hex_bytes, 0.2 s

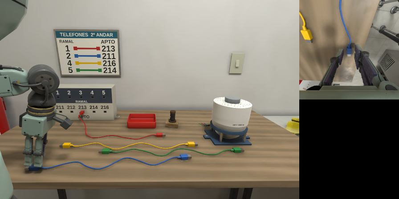R -341 314 420, -24 97 -3, 12 0 -99, 31. Base. Camera 362, 0 29 96, 100 -1 0

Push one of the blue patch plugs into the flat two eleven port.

81E8018B27FB7F7819C45800800800
